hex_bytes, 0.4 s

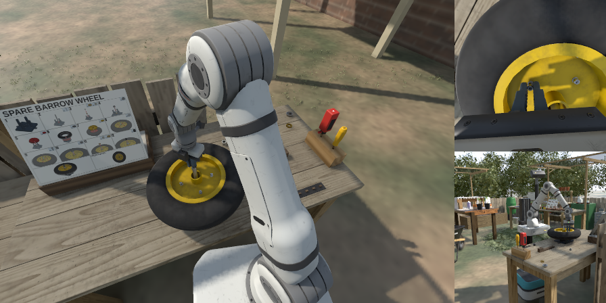R -140 624 476, 0 100 1, 91 0 -42, 10. Base. Head -7 49. Camera 757, 0 75 66, 100 0 0

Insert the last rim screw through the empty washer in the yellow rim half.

7F1803802800800800EF2800800800800800
